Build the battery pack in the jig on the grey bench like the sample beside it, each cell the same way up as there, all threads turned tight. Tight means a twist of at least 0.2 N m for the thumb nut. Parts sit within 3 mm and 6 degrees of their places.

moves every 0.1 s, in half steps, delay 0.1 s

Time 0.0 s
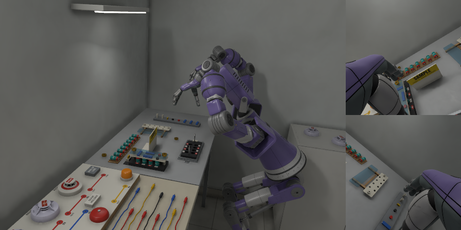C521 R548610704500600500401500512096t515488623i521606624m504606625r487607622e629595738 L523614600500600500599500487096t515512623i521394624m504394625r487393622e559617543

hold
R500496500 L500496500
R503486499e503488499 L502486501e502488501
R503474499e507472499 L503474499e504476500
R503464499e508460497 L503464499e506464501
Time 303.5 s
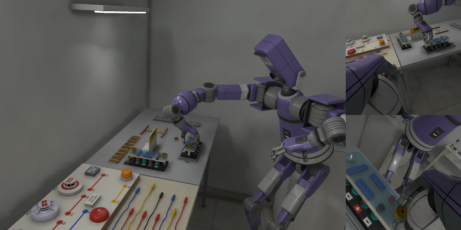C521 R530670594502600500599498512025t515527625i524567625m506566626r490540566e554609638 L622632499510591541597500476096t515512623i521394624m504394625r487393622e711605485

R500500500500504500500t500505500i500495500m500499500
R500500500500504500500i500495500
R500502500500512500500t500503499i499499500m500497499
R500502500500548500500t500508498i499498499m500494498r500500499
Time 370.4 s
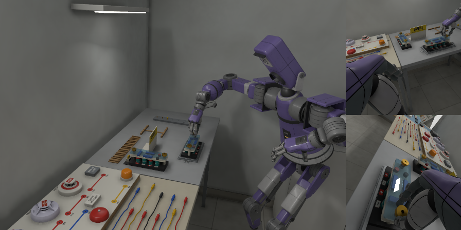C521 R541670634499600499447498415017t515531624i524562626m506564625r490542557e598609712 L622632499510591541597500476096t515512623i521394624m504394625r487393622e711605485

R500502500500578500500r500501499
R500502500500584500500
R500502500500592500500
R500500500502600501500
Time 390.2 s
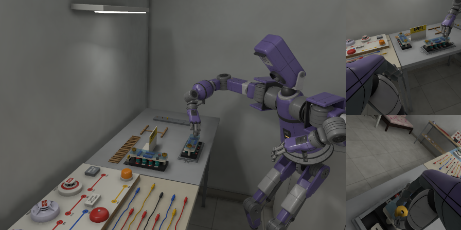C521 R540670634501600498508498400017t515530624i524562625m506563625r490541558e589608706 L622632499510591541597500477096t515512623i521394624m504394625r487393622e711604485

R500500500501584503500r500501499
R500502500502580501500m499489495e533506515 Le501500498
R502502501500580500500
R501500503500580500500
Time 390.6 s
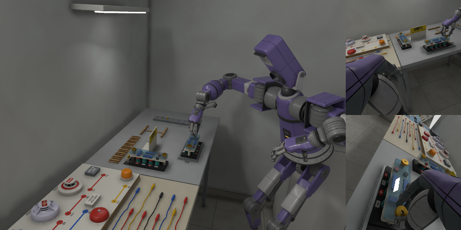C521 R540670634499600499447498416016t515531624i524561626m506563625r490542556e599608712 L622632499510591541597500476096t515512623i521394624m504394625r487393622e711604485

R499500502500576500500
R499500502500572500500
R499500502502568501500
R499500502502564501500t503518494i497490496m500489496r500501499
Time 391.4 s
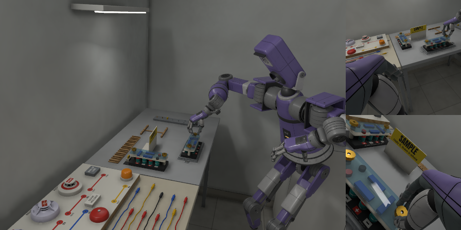C521 R540670634498600499400498497017t516531624i524562625m506563625r490543555e589609707 L622632499510591541597500476096t515512623i521394624m504394625r487393622e711604485

R502498501503522499500t502514496i498492498m499492497e474494484
R502498501500508500500t502515495i498492497
hold
Rt501518494i498490496m500491496
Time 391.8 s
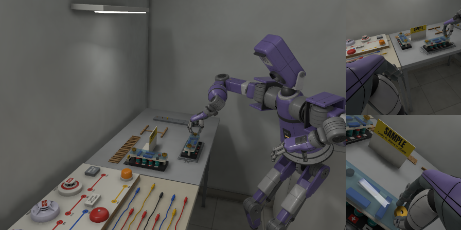C521 R540670634498600500401498515017t516530624i524562626m506563625r490543555e584608703 L622632499510591541597500476096t515512623i521394624m504394625r487393622e711603485

Rt501513496i499492498m500493497
R500500500501498498500t500504499i500498499m500498499
Rt500499500i500501500m500501500
R500498500500496500500t500499500i500501500m500501500
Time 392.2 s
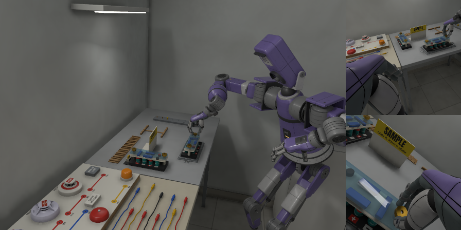C521 R540670634498600500401498515018t516530624i524562625m506564625r490543555e584609703 L622632499510591541597500476096t515512623i521394624m504394625r487393622e711603485

Rt500498500i499502500m500502500
R500498500500496500500t500498500i500502500m500502500
R500498500500496500500t500494500i500508500m500506500r500499502
R500498500500496500500i500506500m500505500r500498506
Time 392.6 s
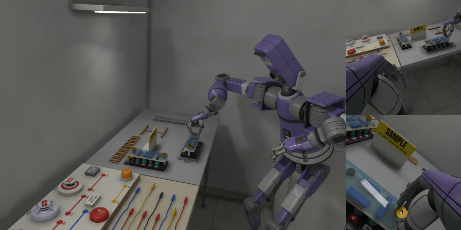C521 R540670634498600500401498513024t516527624i524565625m506566625r490543555e584608703 L622632499510591541597500476096t515512623i521394624m504394625r487393622e711603485

R500500500500488500500t499497500r500498507
R500500500498454499500r500498507
R501500503499422497500r500499505
R501500503500410500500
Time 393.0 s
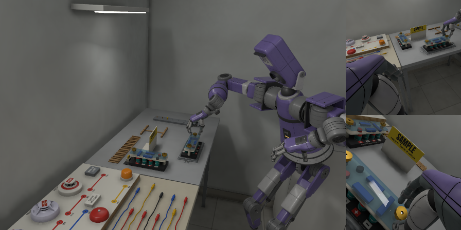C521 R540670633499600500401499490033t515523624i524571625m506570625r490540563e589609706 L622632499510591541597500476096t515512623i521394624m504394625r487393622e711603485

R501502503500410500500r500500502
R499502502498416499500
R497500501498420499500e515502505
R497500501497430501500
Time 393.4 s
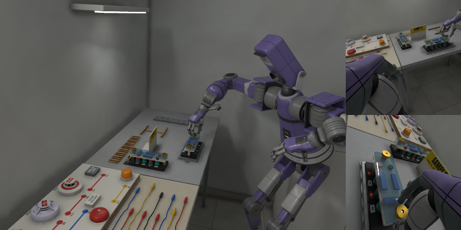C521 R541670634500600499426499433033t515523624i524571625m506571625r490540566e599608712 L622632499510591541597500476096t515512623i521394624m504394625r487393622e711603485

R498500499497458501500
hold
R500500500500498500500
R500500500
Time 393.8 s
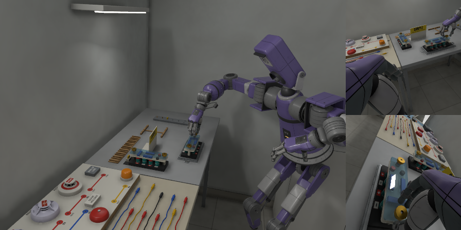C521 R540670634499600498446498416033t515523624i524571625m506571625r490540566e599609712 L622632499510591541597500476096t515512623i521394624m504394625r487393622e711604485

Rt500504500i500496500m500496500
R500500500500502500500t500505500i500495500m500495500
Ri500495500m500495500
R502500501500504500500t500504500i500494500m500495500
R502502501500504500500t500504500i500495500m500495500
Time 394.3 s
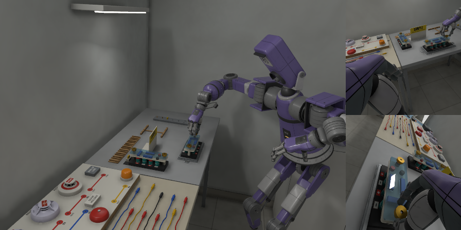C521 R540670634499600498445498417024t515527624i524566626m506566625r490540566e599609712 L622632499510591541597500476096t515512623i521394624m504394625r487393622e711604485

R500502500500504500500t500504500i500499500m500495500
R500500500500506500500t500502499i500497499m500498499
R502500501500512500500t501515495i499491497m500493496r500500498
R502502501500520500500t503525491i498486495m500489494r500500497
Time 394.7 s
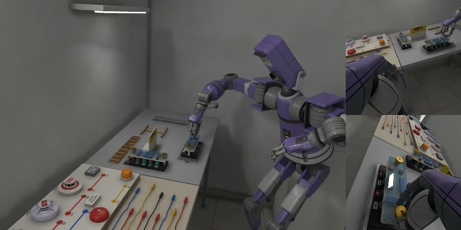C521 R540670634499600498442498419020t515529625i524564626m506563626r490540566e599609712 L622632499510591541597500476096t515512623i521394624m504394625r487393622e711604485

R500500500500526500500t503523492
R501500498500530500500t504523492m499488495r500500497
R501500498500532500500r500500497
R501500498500530500500
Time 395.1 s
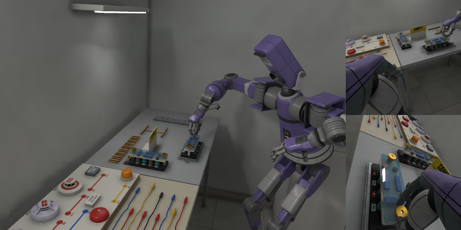C521 R540670634499600498428498430017t514531624i524562625m506563625r490540563e600608712 L622632499510591541597500476096t515512623i521394624m504394625r487393622e711604485

R500500500500528500500t506524491i497487496r500500497
R500498500500528500500t508527489i497486495m500486494
R500498500500528500500t509530487i497484494m500485493r500501497
R500500500500526500500t510532486i497483494m500483493
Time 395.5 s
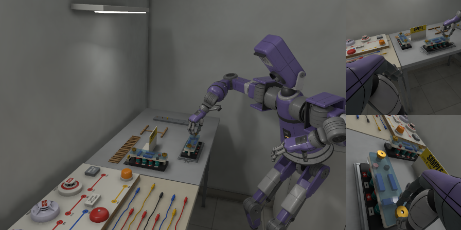C521 R541670634499600498415498447016t511531623i524562625m506563625r490540559e599608712 L622632499510591541597500476096t515512623i521394624m504394625r487393622e711604485

R500500500502526501500t511532486m499483492r500501498
R500500500502524501500t512531486i497484494r500501498
R501500498500518500500t510524491i497487495m499487494
R500500500500512500500t512527489i497486495m499486494r500501499
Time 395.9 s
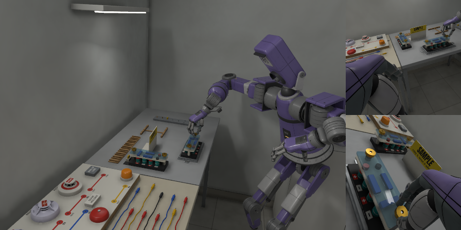C521 R541670634498600499407498463016t511531623i524561625m506563625r490542557e596609711 L622632499510591541597500476096t515512623i521394624m504394625r487393622e711604485

R500500500500508500500t510525490i497487495m499488494r500501499
R501500498500508500500t509528489i498485495m499487494
R501500498500508500500t509531486i497483493m500486493
R501500498500510500500t508533485i497481493m500485493
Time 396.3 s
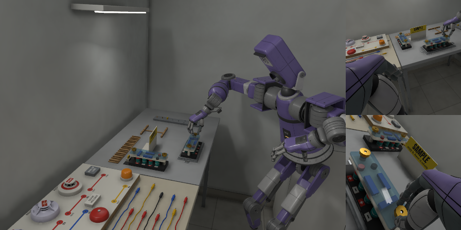C521 R540670634498600499405498470016t515531624i524563626m505562625r490543555e595609710 L622632499510591541597500476096t515512623i521394624m504394625r487393622e711604485

R499500497500514500500r500500501
R500500496500518500500
R500498496500522500500
R499500497500522500500
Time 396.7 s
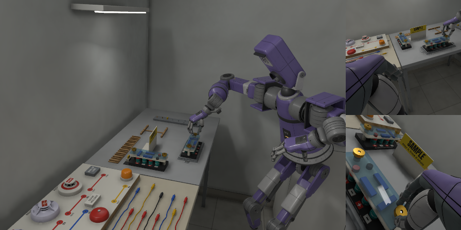C521 R540670634498600499402498480016t515531624i524563625m506562625r490543556e593609709 L622632499510591541597500476096t515512623i521394624m504394625r487393622e711604485

R499500497500520500500
R501498498500518500500
R499500497500514500500
R499500497500510500500
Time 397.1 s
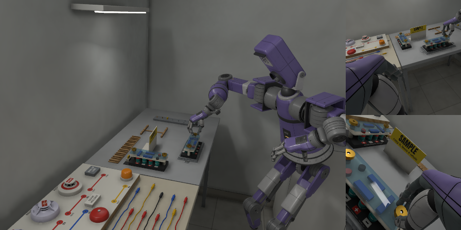C521 R540670634498600499400498495016t514531624i524562626m506562625r490543556e590609707 L622632499510591541597500476096t515512623i521394624m504394625r487393622e711604485

R499498497500508500500
R499500497500506500500
R499500497500506500500
R499498497500506500500
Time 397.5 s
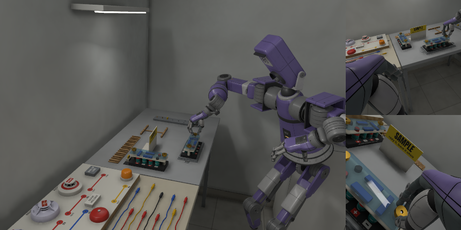C521 R540670633498600500400498501016t514531624i524562625m506562625r490543556e588609706 L622632499510591541597500476096t515512623i521394624m504394625r487393622e711604485

R499498497500506500500
R499500497500506500500
R499500497500506500500e489494495
R499498497500506500500t510533485
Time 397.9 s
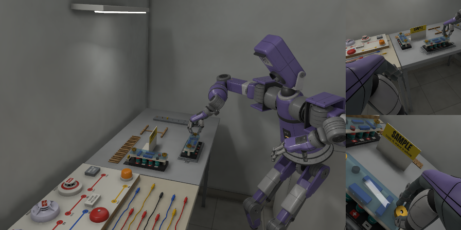C521 R540670633498600500400498505016t514531624i524562625m506562625r490543556e587609705 L622632499510591541597500476096t515512623i521394624m504394625r487393622e711604485

R499498497500506500500
R499500497500508500500
R499500497500512500500
R499498497500514500500
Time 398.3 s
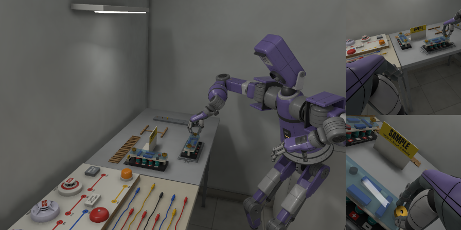C521 R540670633498600500400498510016t514531624i524562625m506562625r490543556e585609704 L622632499510591541597500476096t515512623i521394624m504394625r487393622e711603485

hold
Rt513533485
hold
hold
R500500500500498500500t509523492i497488496m499489496
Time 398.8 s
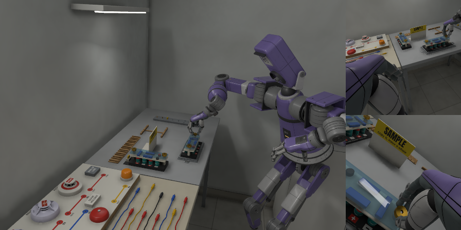C521 R540670633498600500401498515016t513531624i524562625m506562625r490543556e584609703 L622632499510591541597500476096t515512623i521394624m504394625r487393622e711603485

Rt502506499i499497499m500497499
R500498500500498500500t500499500i500501500m500501500
R500498500500498500500t500499500i500501500m500501500
R500498500500496500500t501499500i500502500m500502500
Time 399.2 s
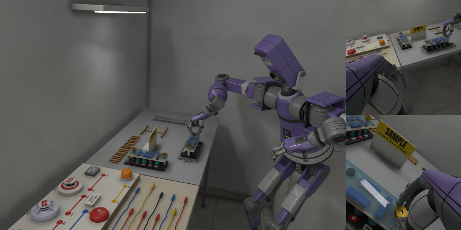C521 R540670633498600500401498513019t512529624i524563626m506564626r490543556e584609703 L622632499510591541597500476096t515512623i521394624m504394625r487393622e711603485

R500498500t501498500i500502500m500502500
R500498500500498500500t501494499i500507499m500507499r500499502
R500498500500492500500t502494500i500506500m500506500r500499505
R500500500500472500500t502496500m500504500r500499505
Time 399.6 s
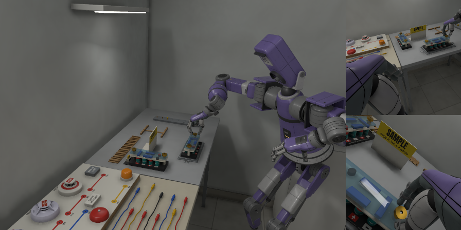C521 R540670633498600500401498511028t513525624i524568625m506568625r490542557e585609703 L622632499510591541597500476096t515512623i521394624m504394625r487393622e711603485

R499500502500450500500r500499506
R501500503500434500500r500499505
R501502503501428498500r500499504
R501504503499426497500e547502521
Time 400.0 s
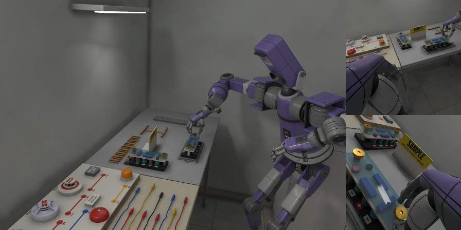C521 R541670634498600500404498473033t515523624i524571626m506571625r490541564e593608709 L622632499510591541597500476096t515512623i521394624m504394625r487393622e711603485

R499502502498430499500
R497500501497456501500
Rr500500501
hold
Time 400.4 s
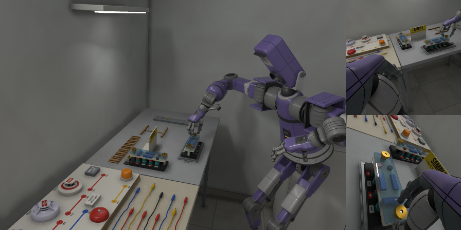C521 R540670634499600498422498437033t515523624i524571626m506571625r490541565e600609712 L622632499510591541597500476096t515512623i521394624m504394625r487393622e711604485

hold
Rt500504501i499494500m500495500
R500500500500502500500
R501500498t500504500i500493500m500495500
R501500498502502501500t500506500i500494500m500495500
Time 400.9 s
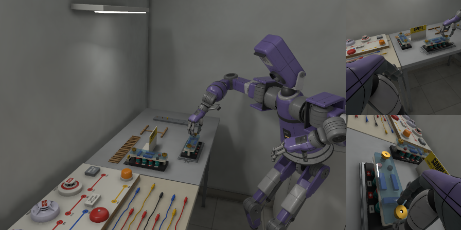C521 R540670634499600498422498438027t515525625i524567626m506567625r490541566e600609712 L622632499510591541597500476096t515512623i521394624m504394625r487393622e711604485

R500500500502504501500t500506500i500494500m500495500
R500500500500504500500t500505500i500498500m500495500
R502500501500506500500t501507498i499494498m500497498
R502502501500512500500t502520493i498488496m499491496r500500497
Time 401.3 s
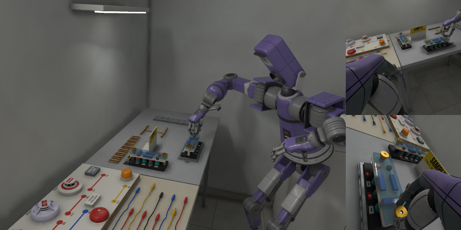C521 R540670634498600499420498440020t515528625i524563627m507563626r490541566e599608712 L622632499510591541597500476096t515512623i521394624m504394625r487393622e711604485

R501500498500520500500t504531486i497482493m499485492
R500500500500524500500t505534485i497480492m499483492r500500497
R500500500500526500500t505534485m499482492r500500497
R500498500500526500500t504530488i496482494m499483493r500500497
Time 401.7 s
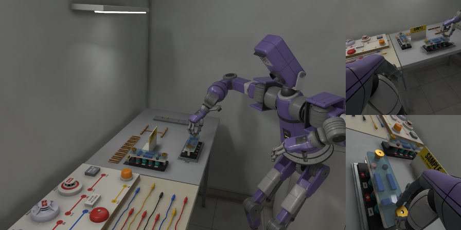C521 R541670633498600499413498450016t515531624i525561626m506563625r490541563e598609712 L622632499510591541597500476096t515512623i521394624m504394625r487393622e711604485

R500498500500526500500t504523491i496487495m499486494r500500497
R500498500500526500500t505526490i496487495r500500497
R500500500502524501500t506526490m499485493
R500500500502524501500t507529488i497486494m499483492r500501497
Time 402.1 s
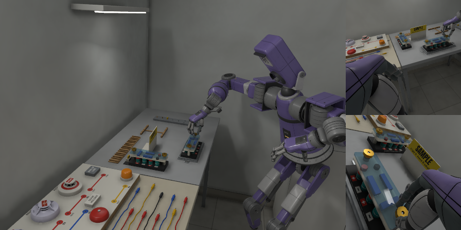C521 R541670633498600499405498467016t512531624i524560625m506564626r490541560e595609710 L622632499510591541597500476096t515512623i521394624m504394625r487393622e711604485

R499498502500522500500t509532486i497484494m499481491
R499498502500522500500t510534485
R499500502500520500500r500501499
R499500502500514500500i498484493m500480490
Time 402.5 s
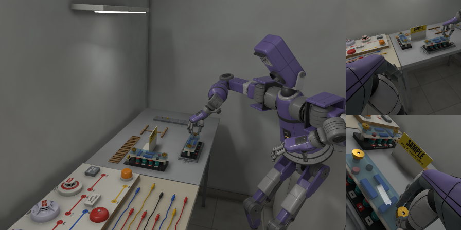C521 R540670633498600499401498483015t512531624i523559625m505564626r490542557e592609708 L622632499510591541597500476096t515512623i521394624m504394625r487393622e711604485

R501498503500510500500
R501500503500508500500
R499500502500506500500
R501498503500508500500
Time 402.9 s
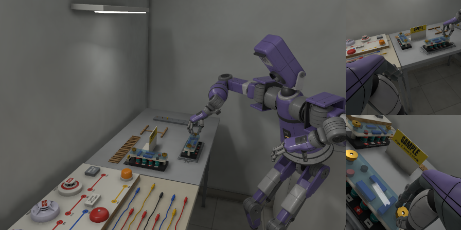C521 R540670633498600499400498491014t511531624i525557625m506564626r490542556e590609707 L622632499510591541597500476096t515512623i521394624m504394625r487393622e711604485

R501498503502508501500
R500500500501508498500t512534485i496486494r499501499
R500498500501506498500
R500498500500506500500
